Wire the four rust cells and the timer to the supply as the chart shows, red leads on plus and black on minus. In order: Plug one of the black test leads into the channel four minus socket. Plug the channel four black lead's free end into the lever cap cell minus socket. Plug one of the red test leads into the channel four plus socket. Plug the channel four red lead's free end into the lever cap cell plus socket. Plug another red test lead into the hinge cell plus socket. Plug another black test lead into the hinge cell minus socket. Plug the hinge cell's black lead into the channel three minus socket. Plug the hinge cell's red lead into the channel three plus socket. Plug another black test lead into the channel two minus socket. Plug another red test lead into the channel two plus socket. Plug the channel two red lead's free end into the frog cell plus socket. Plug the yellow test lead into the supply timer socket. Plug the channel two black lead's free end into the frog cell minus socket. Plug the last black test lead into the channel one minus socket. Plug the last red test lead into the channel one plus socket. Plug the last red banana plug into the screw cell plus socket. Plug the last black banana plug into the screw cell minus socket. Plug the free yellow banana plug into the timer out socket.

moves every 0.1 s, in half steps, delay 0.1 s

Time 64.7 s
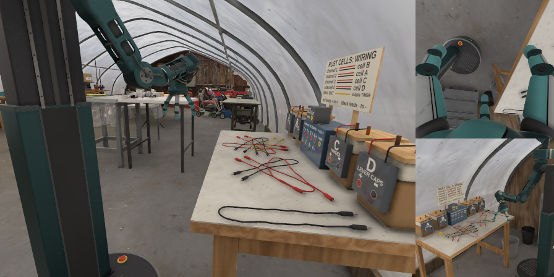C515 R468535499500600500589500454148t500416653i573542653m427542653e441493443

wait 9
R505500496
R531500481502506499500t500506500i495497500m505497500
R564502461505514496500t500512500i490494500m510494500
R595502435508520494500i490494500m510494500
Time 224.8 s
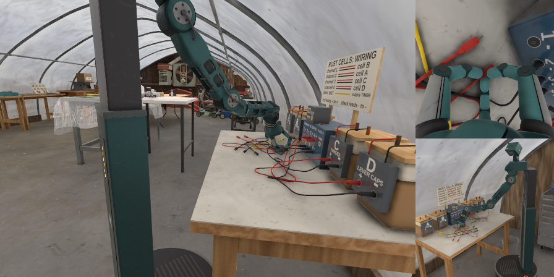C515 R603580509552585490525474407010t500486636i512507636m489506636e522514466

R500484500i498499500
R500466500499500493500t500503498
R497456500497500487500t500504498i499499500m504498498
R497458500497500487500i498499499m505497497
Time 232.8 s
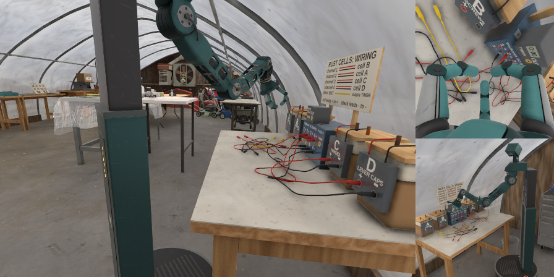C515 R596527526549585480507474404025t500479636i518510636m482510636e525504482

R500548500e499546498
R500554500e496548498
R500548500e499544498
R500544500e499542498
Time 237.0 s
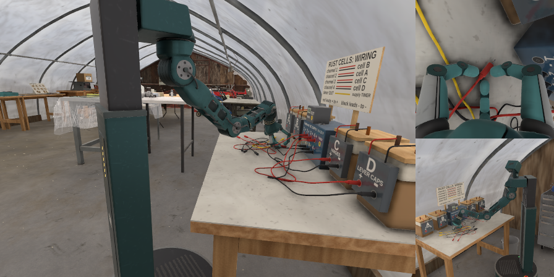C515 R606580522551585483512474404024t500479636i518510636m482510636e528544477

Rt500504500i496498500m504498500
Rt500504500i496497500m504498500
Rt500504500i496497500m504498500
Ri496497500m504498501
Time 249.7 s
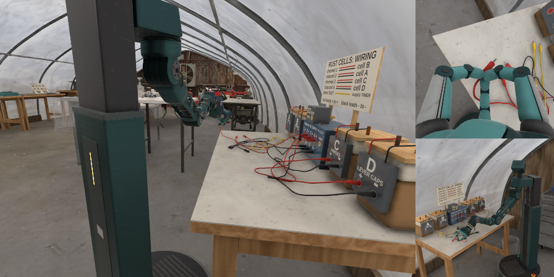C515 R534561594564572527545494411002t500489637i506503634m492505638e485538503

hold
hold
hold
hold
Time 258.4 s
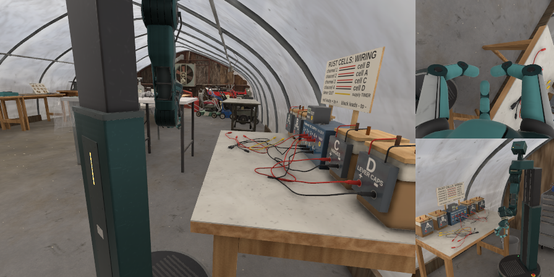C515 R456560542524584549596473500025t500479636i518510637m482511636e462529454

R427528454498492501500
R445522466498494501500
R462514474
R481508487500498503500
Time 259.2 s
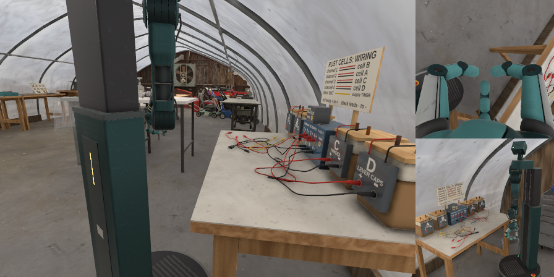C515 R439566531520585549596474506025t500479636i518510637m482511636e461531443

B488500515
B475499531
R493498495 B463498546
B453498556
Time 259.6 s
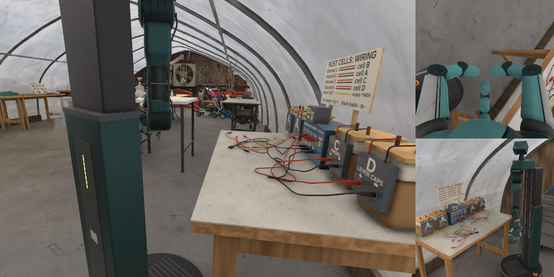C515 R428566526516585550596474512025t500479636i518510637m482511636e457531439

B446497563
B443497569
R502498499500498500500 B444496568
B448497564
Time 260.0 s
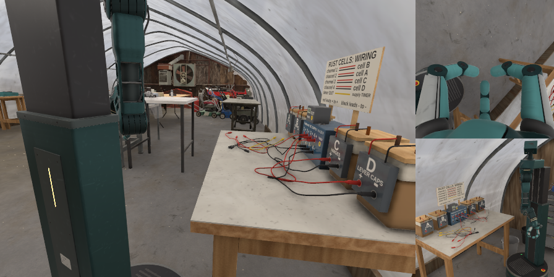C515 R393566499507585553591474531025t500479636i518510637m482511636e440531422

B454497554
B464498542
B476499528
R504502505 B489499512
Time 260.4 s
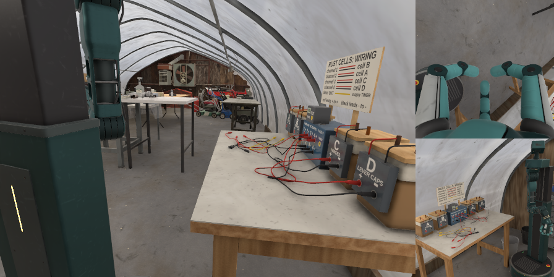C515 R370565474498585553585473545025t500479636i518510637m482511636e427531405

R506502508 B503500502
B516500499
B527500500
B538500502
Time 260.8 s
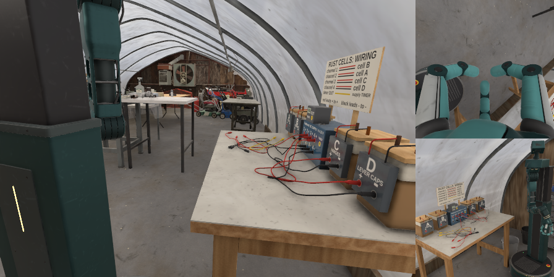C515 R371565477498585553585474546025t500479636i518510637m482511636e427531405

R500502503 B547500502
B555500502
R501502504500502500500 B560500502
B563500502
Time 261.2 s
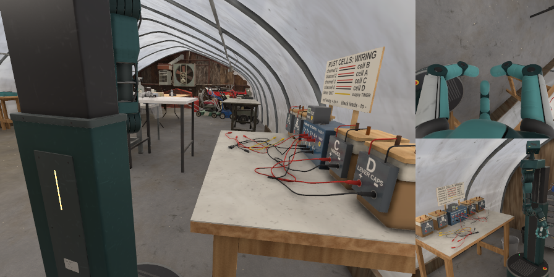C515 R377566498498585553585474546025t500479636i518510637m482511636e433531424

B564500501
B563500501
B558500501
B552500501
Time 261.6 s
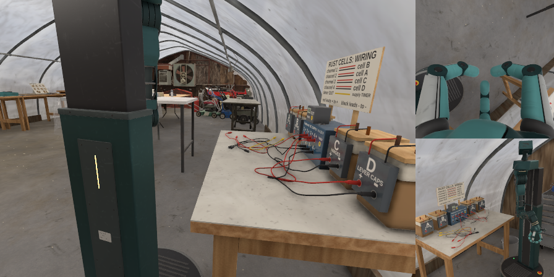C515 R385566525498585553585474546025t500479636i518510637m482511636e441531450

B543500500
B533500500
B521500500
B510500500
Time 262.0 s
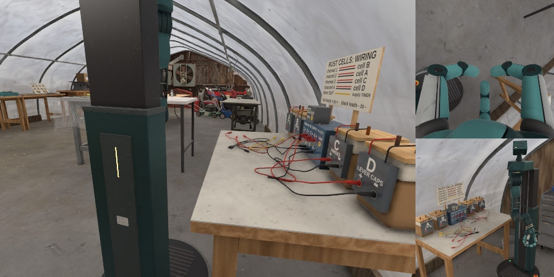C515 R391566542498585553585474546025t500479636i518510637m482511636e447531469

B504500495
B505500487
B509500476
B514499467
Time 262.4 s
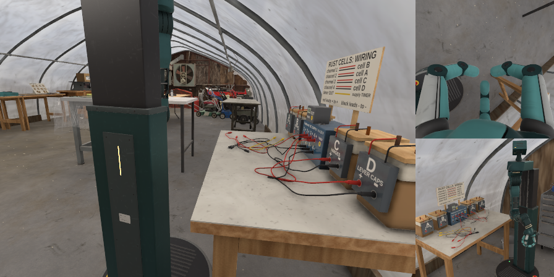C515 R393565545499585553586473544025t500479636i518510637m482511636e449531472

B518499458
B522499451
R503500500 B526499444
B529498437
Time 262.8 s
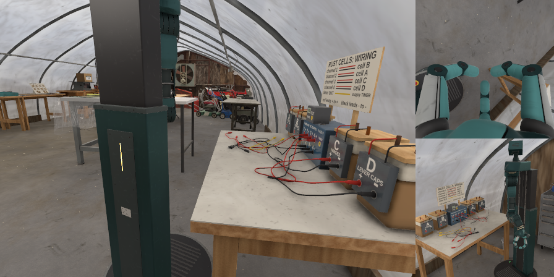C515 R411566560506585553591473532025t500479636i518510637m482511636e455531479

B530498431
B532498428
B534497425
B535497421
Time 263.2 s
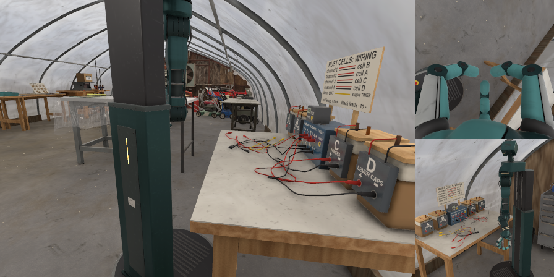C515 R441566577517585550596474511025t500479636i518510637m482511636e466531489

B535497423
B535497424
B533497426
B532497429
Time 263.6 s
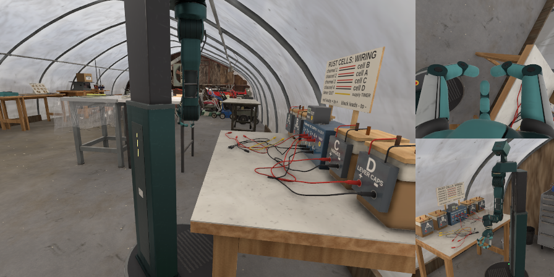C515 R479566589529585544596474488025t500479636i518510637m482511636e482531497

B529498435
B527498440
B524498446
B521498454
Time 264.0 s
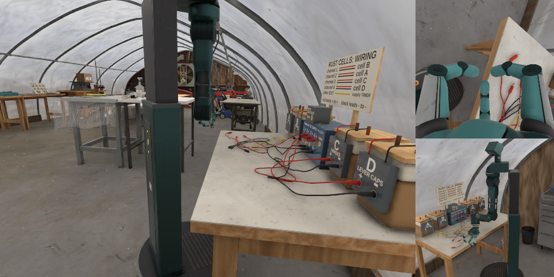C515 R512566591537585538591474469025t500479636i518510637m482511636e497531500

B517499464
B512499472
R497498500 B508499480
B504499489
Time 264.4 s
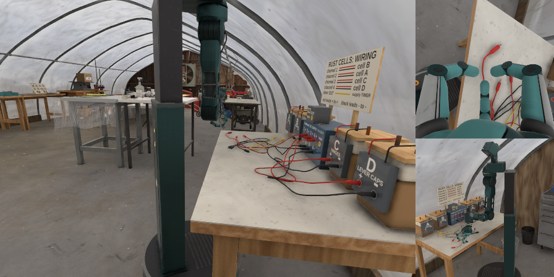C515 R529566590541585534588474460025t500479636i518510637m482511636e506531501

R496498501
R497500500
hold
hold
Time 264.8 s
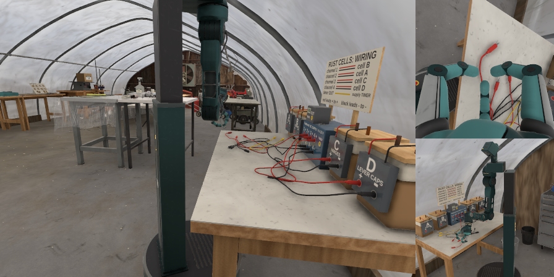C515 R530566589541585533587474459025t500479636i518510637m482511636e507531501

R506510498 B500500500
R512518498500502500500
R512522498500504500500
R512520498
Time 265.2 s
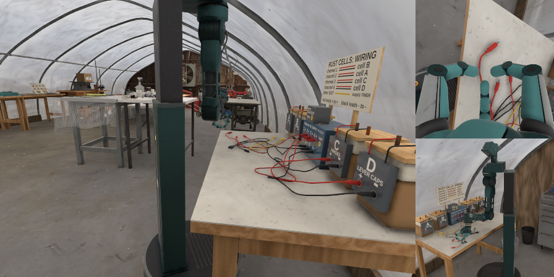C515 R532568589542585533587474458025t500479636i518510637m482511636e507531501

R509514498500502500500
R504508499
hold
hold
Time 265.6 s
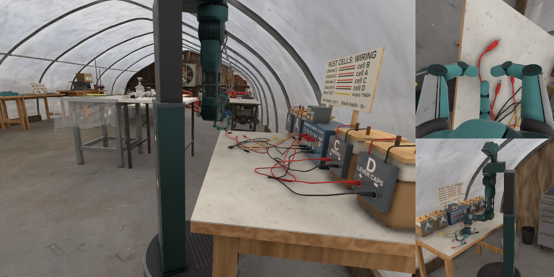C515 R533571589542585532586474457025t500479636i518510637m482511636e507531500

hold
R509506513
R519512531500498500500
R525518542500496500500
R529522546
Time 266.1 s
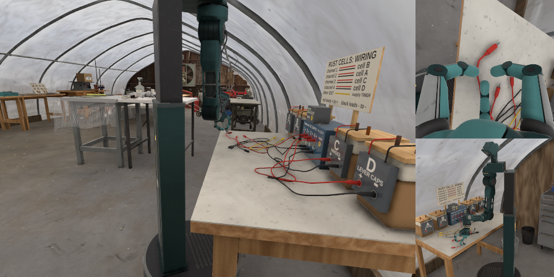C515 R535572592542585532587474457025t500479636i518510637m482511636e508531504

R527518540500498500500
R520514530
R510516515
R503520503
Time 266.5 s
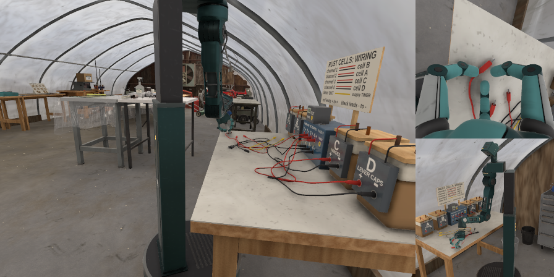C515 R541577601541585533587473459025t500479636i518510637m482511636e511529512

R500518500
R500514500
R500510500
hold
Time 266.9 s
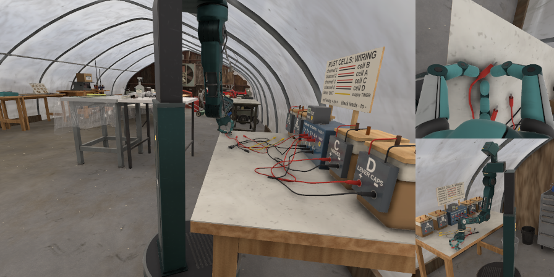C515 R541580601541585533587473459025t500480636i518510637m482511636e511529513

Rt500505500i496497500m504498500
hold
Ri495497500
R500508500t500504501i495497500m503498501
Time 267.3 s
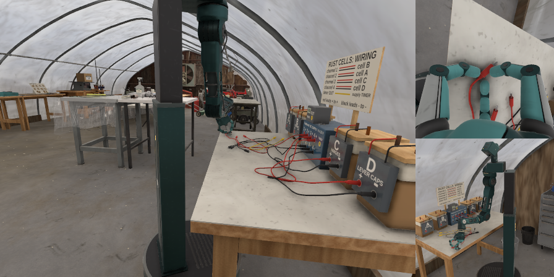C515 R541580601541585533587473459019t500483636i515509637m484510636e511529513

Ri495497500m503498501
Rt500504500i495497500m503498501
Rt500499499i500500499m504498500
Rm504497500
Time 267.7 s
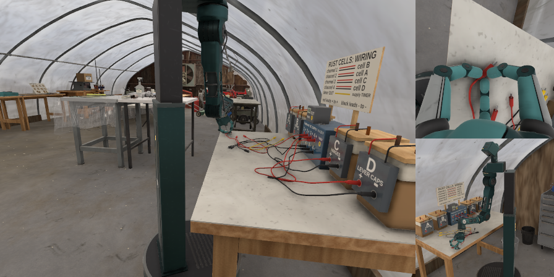C515 R541580601542585533587473459012t500486637i512507637m487508637e511529513

Rt500499499i501500500m504497500
Rt500502499i498499499m501499499
Rt500504498i495497497m503498497
hold
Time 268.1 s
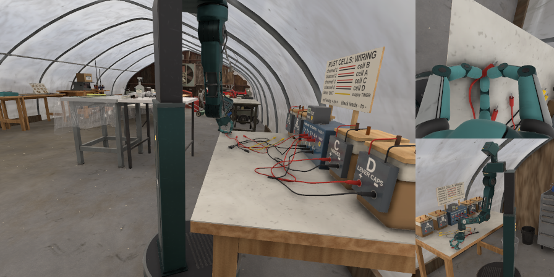C515 R541580601542585533587473459010t500485636i512507636m490506637e511529513

R500500500i496498498
R500490500i499499500
R500476500503500497500t500503498i500500501
R499460498506500492500t500503498i498499499m504498497
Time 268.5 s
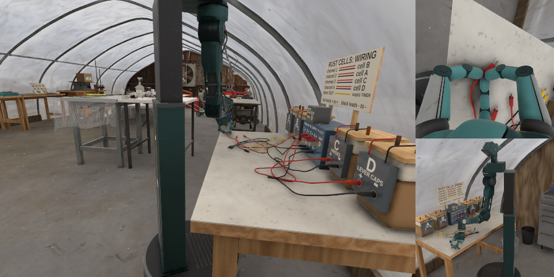C515 R541579601541585533587473459006t500487636i508505634m490506635e511529513

R499456498509500489500t500502499m503498498
R499462498509500489500
R500474500506500492500t500503499i497498499m504498498
Ri499499500
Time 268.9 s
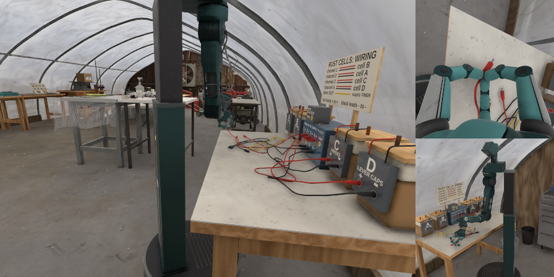C515 R541571601547580538585470457004t500488635i507504633m491505635e510530510

hold
R500500500t500504498i498499500m505497497
Rt500505498i497498499m506496496
R507494499t500505497i497498498m507496495
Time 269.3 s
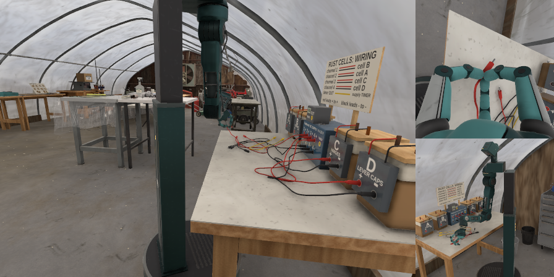C515 R541569601548579539585469457003t500489636i506504633m491505636e510530509

R520482499500502500500t500506497i497498498
R545476501502510499500
R577480500503520497500
R597488499504528499500
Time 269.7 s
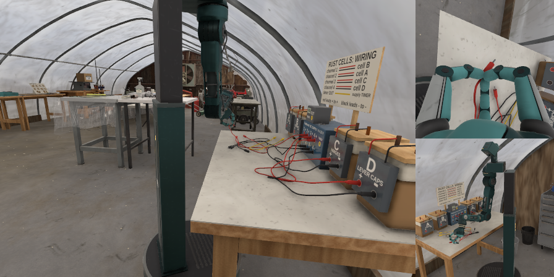C515 R546566601550578538583469454002t500489636i505503633m491505636e511529511

R605492497506534498500
R608492497505540496500t500506496i496498498m508495494
R609492499506544495500t500507495i495497497m509495493
R609492499506546495500t500508495i494497496m510494492
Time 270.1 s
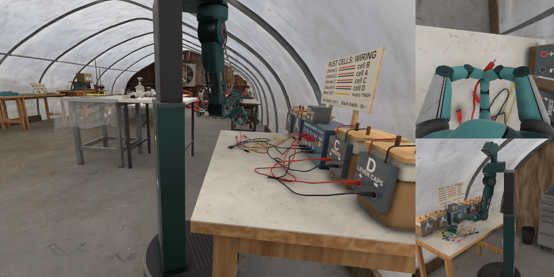C515 R569564600559576526569470434002t500489636i505503633m491505636e517528517

R609492499505546493500i493496496m511494492
R609492499506544492500
R608492497505542493500t500508494
R607496496503538495500
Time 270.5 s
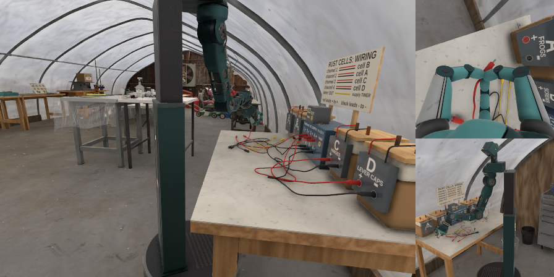C515 R594562600568573508541471413002t500489637i505503634m491505637e525523525

R602500497503532495500
R588506496503524495500
R570512496502514496500
R547512494
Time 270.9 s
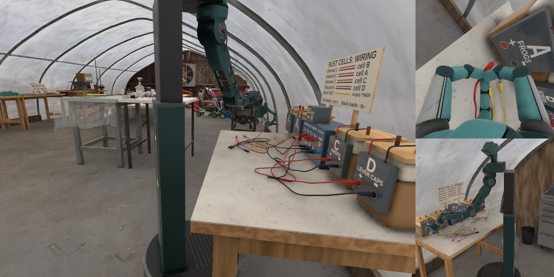C515 R616562598570571492517472406002t500489637i505503634m491505637e537514535

R526504496
R512500498t500508495i495497496m510494492
Rt500506496i496498498m509495494
R501500502
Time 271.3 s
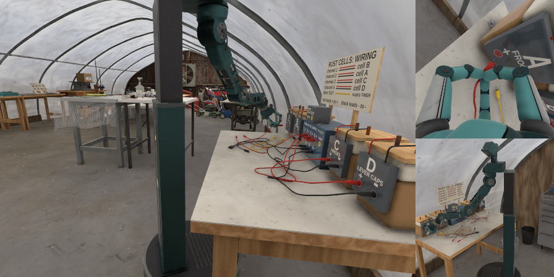C515 R624564597571570490515472405002t500489637i505503634m491505637e542511537

hold
R500500500t500507495
hold
hold
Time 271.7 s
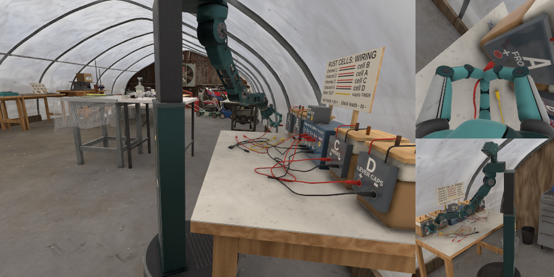C515 R624564597571570490515472405002t500489637i505503634m491505637e542511537

R506500500
R513500500
R516500500
R514500498500498500500
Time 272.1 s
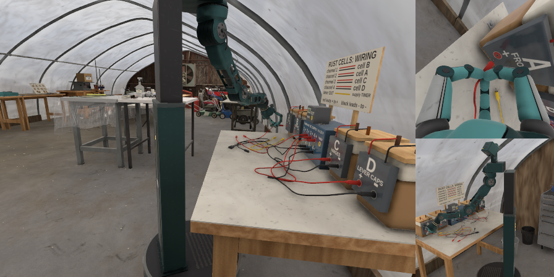C515 R625564597571570490515472405001t500490637i505503634m491505637e543510537

R512500498
R512500498
R513500497
R515500495
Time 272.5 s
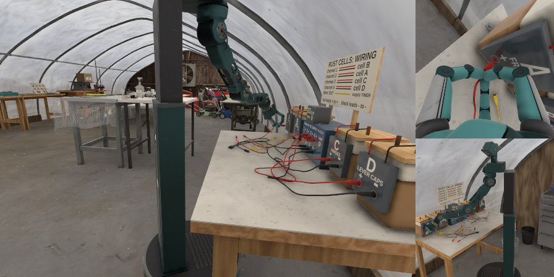C515 R628564597571570491516472405001t500490637i505503634m491505637e545508538

R517500496t500507495i495497496m510494492
R521498497t500508494i494496495m511494491
R520498496t500509494i493496495m512493491
R525496495
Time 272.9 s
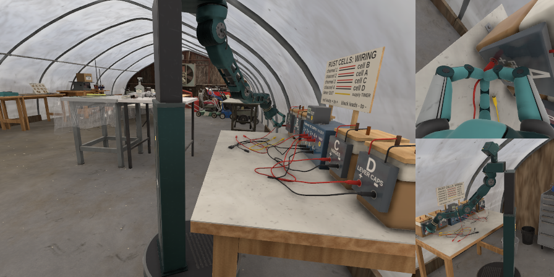C515 R629564597570570491516472405001t500490637i505503634m491505637e547507539

R529496494m512493491
R533498493
hold
R523498493500502497500
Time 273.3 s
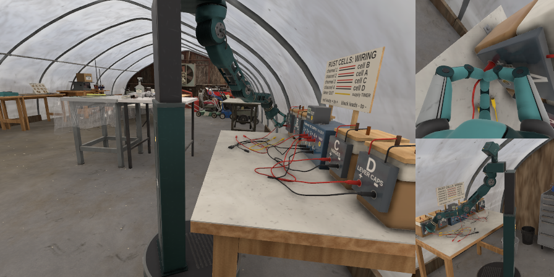C515 R631564597570571491516472405002t500489636i505503633m490506637e549505539

R516500494
R507500496
R499500496
R493500498
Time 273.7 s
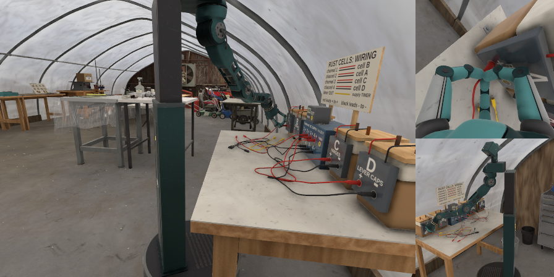C515 R631564597571570491515472405002t500489637i505503633m490506638e548506539

R492500499
Rt500508494i495497496m511494491
Rt500508495i495497497m510494492
R496502501t500508494i494497496m511494491
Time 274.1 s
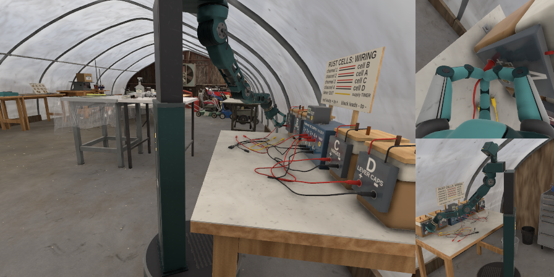C515 R631564596571570491515472405001t500489637i505503634m491505638e547507538

Rt500509494i493496495m512493491
Rt500510493i492496494m513493490
Rt500509493i493496494m512493490
Rt500505495i498499497m507496493
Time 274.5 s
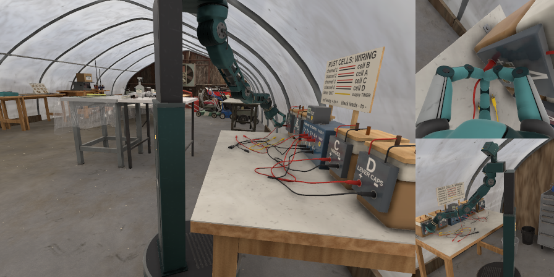C515 R630564597571570491515472405001t500490637i505503634m491505638e547507538

R496500498t500496498i506504500m498501496
Rt500490500i512507502m492505498
Rt500489502i512507503m490506500
Rt500492501
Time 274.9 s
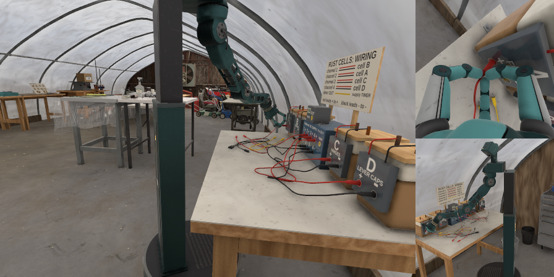C515 R630564597571570491515472405013t500484636i512507635m488507635e546507538

Rm496502501
Rt500500499i502501500
R498498501
R487482500
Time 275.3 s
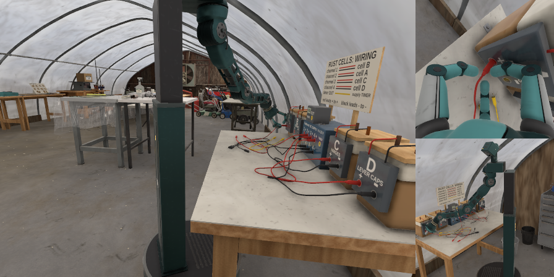C515 R630564597571570491515472405025t500479637i518510637m482511637e546507538

R473466496500496500500
R459460480500482503500
R449462462498466507500
R452476446496454511500
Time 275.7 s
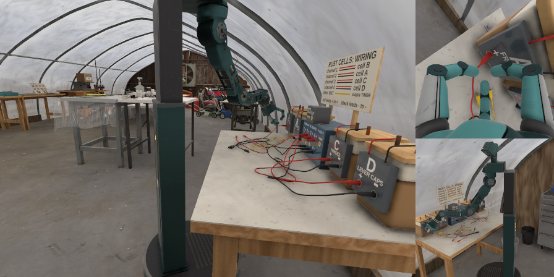C515 R623557594570571497525472407025t500479637i518510636m482511637e541513533

R458492438495444512500
R464508439492438512500
R469516442492438512500
R472524442491438511500
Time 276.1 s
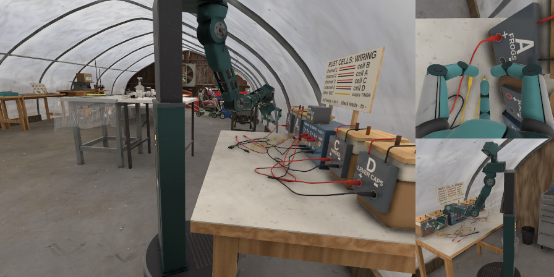C515 R613556582560577523563472428025t500479637i518510636m482511637e537521520

R474530441488438510500
R478536440487440509500
R479540442488446508500
R481544453492460506500
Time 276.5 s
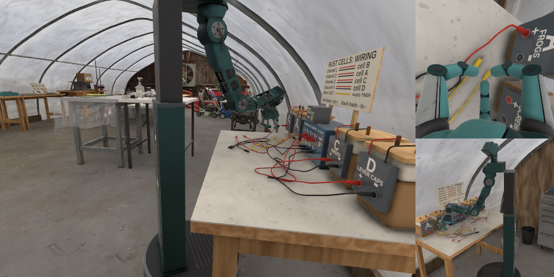C515 R607563569541583539590472466025t500479637i518510636m482511637e540522513

R487544469495476504500
R494532484496488501500
R498516494
hold
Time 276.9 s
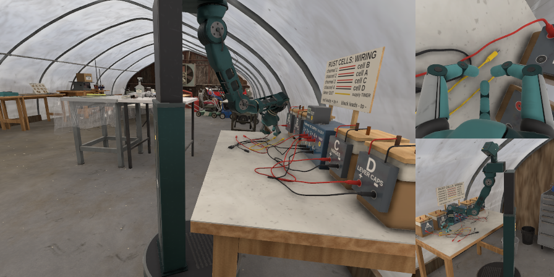C515 R604571563532585543595473482025t500479637i518510636m482511637e541522510

R500502500
hold
hold
R514512517500498500500
R528522536
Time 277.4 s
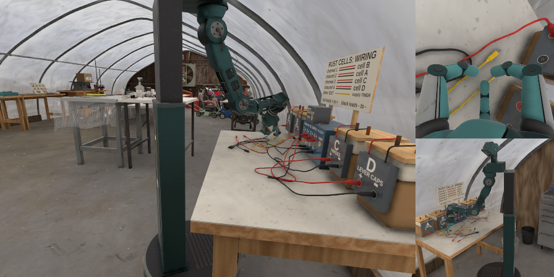C515 R604571563532585542595473482025t500479637i518510636m482511637e541522510

R532526541
R528524536500498500500
R515522521
R504520505
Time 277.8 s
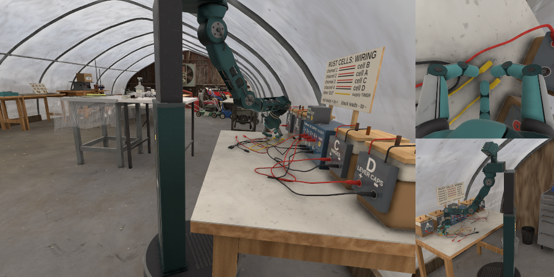C515 R610577571531585543595473484025t500479637i518510636m482511637e549516516

R499518498
R500516500
hold
R502512499t500503500i498499500m502499500
